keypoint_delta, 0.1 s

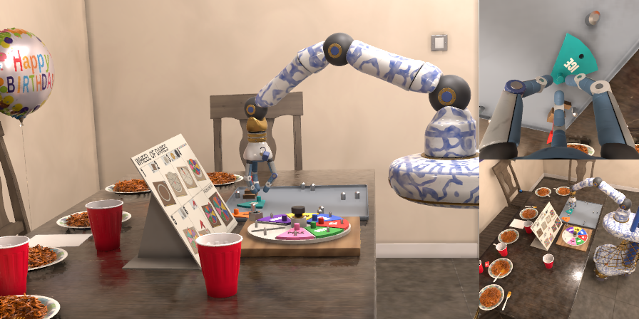R 37 480 2378, -1 100 0, -96 0 26, 24, tips 0 -20 146, 17 10 146, -17 10 146. Base. Camera 1292, -1 16 99, 100 5 0

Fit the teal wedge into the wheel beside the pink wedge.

R499505500494501501506501497t500503499i496497498m504497498 B500500500
